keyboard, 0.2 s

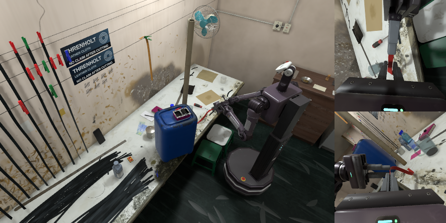R 530 1536 1667, -87 2 -49, -32 72 61, 2. L 495 1527 1639, -31 78 55, 39 63 -68, 15. Base. Camera 1706, 1 69 72, 100 -1 0

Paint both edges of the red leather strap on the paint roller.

R> x1 L> z35
